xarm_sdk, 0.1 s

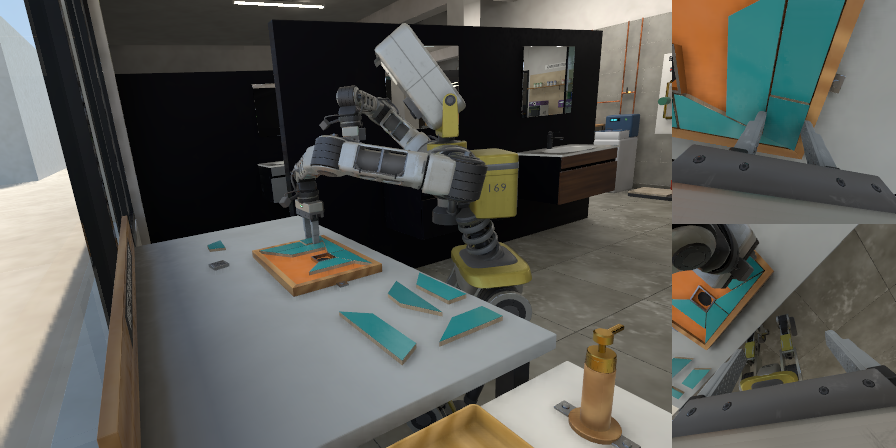R 300 -160 244, 0 0 -100, 0 -100 0, 110. L 444 -90 34, 0 0 -100, 52 -85 0, 49. Base. Camera 245 1093 386, 10 -96 -25, -99 -8 -8
right.set_servo_cartesian([299.8, -159.7, 244.0, -180.0, 0.0, 0.0])
right.set_gripper_position(850)
left.set_servo_cartesian([444.2, -90.5, 34.1, -179.9, 0.1, 31.5])
left.set_gripper_position(380)
base.move(0.0, 0.0, 0.0)

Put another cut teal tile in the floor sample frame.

left.set_servo_cartesian([444.3, -90.5, 33.9, -179.9, 0.1, 31.1])
left.set_gripper_position(496)
base.move(-0.1, -0.1, 0.0)
